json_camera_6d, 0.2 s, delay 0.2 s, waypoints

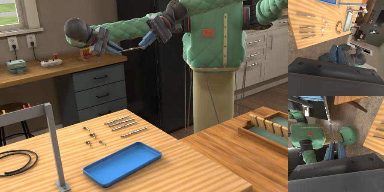R -107 -189 1368, 77 34 54, -19 93 -31, 13. L -4 -203 1288, -67 72 -18, -55 -65 -53, 5. Camera 1402, -6 -93 -36
{"right": {"position": [-0.107, -0.189, 1.368], "rotation": [0.607, -0.135, -0.783, -0.195, 0.930, -0.312], "gripper": 0.013}, "left": {"position": [-0.004, -0.203, 1.288], "rotation": [0.500, 0.258, -0.827, -0.547, -0.645, -0.533], "gripper": 0.005}}

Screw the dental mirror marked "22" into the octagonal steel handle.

{"right": {"position": [-0.105, -0.190, 1.368], "rotation": [0.608, -0.136, -0.783, -0.193, 0.930, -0.311], "gripper": 0.013}, "left": {"position": [-0.003, -0.204, 1.287], "rotation": [0.501, 0.260, -0.825, -0.547, -0.644, -0.535], "gripper": 0.000}}
